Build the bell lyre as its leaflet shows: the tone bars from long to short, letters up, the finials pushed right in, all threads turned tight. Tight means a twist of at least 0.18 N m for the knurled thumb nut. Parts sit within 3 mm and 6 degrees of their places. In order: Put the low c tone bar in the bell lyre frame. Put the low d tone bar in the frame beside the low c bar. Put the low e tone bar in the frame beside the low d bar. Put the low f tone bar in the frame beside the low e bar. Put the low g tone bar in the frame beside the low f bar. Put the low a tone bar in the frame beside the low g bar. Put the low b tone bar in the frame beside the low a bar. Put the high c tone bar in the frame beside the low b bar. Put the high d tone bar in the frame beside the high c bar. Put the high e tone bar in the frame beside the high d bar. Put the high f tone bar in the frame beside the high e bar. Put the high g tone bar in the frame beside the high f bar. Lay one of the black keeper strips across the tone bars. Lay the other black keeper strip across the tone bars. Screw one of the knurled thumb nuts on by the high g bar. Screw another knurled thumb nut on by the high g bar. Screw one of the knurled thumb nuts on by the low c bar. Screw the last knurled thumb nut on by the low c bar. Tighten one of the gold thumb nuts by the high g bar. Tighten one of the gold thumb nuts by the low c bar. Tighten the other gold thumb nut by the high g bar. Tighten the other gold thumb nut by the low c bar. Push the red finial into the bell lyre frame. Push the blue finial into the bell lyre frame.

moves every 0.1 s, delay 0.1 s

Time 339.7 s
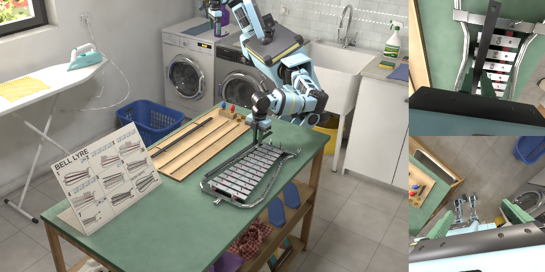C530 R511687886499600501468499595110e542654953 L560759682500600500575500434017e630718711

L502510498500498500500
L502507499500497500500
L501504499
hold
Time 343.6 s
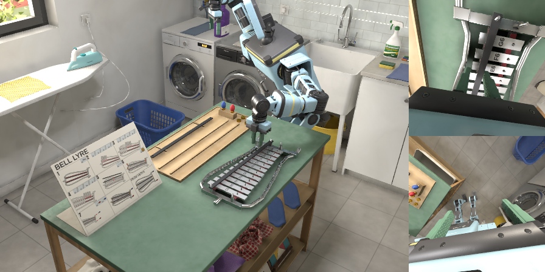C530 R511686886499600501468499595110e542654953 L558760684499600500578500437029e629718711

L464498540
L464500541
L464500541
L464500541500499500500e465502502
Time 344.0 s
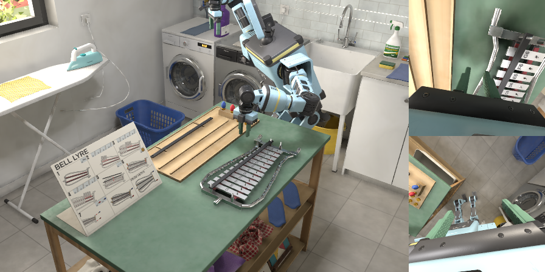C530 R511687886499600501468499595110e542654953 L543758701500600500579500438029e617721710

L464500541
L465500541
L465500541500499500500
L465501541
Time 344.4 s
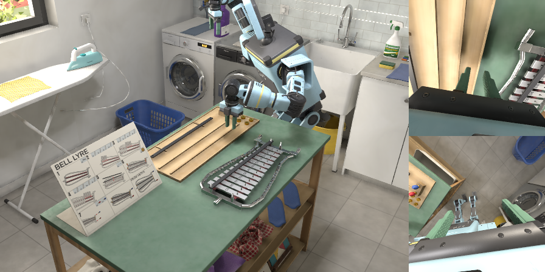C530 R511686886499600501468499595110e542654953 L525758721500600499579500439029e597722713

L464501541
L464500541501499500500
L464500541e461494519
L465503540e464489520
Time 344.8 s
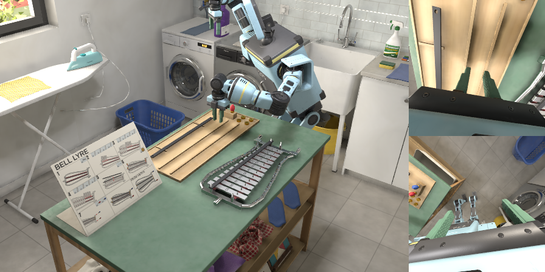C530 R511687886499600501468499595110e542654953 L509758739500600500580499440029e578722720

L466508540500499501500e463496523
L470514536
L478517525
L487516514
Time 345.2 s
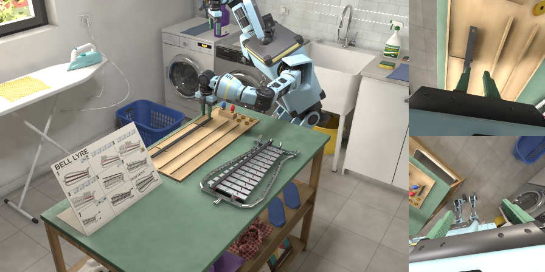C530 R510687886500600501468499595110e542654953 L496761753500600500581500441029e567722727

L495510506
hold
hold
hold
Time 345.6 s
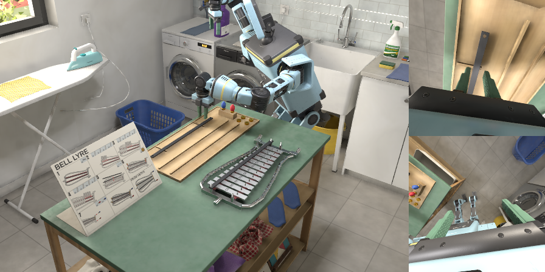C530 R511687886499600501468499595110e542654953 L493765757500600500581500441029e564724730

L495503493
L490506487
L488508485
L489509486
